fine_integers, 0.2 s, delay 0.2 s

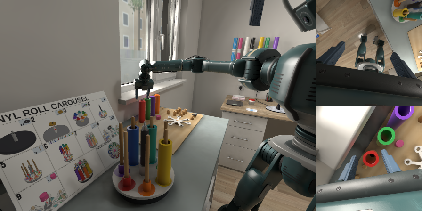R 466 -647 174, 0 -39 -92, -100 0 0, 58. L 401 115 503, 0 0 -100, 0 -100 0, 110. Base. Camera 699 343 426, -31 -91 -29, -95 32 4
46617,-64683,17441,19967,-20042,4078,5751,40055,11454,50274,31413,20,8,11000,0,0,0

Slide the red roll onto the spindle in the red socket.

46622,-64853,15734,19931,-20078,4079,5751,40063,11451,50270,31413,19,7,11000,-10,10,0
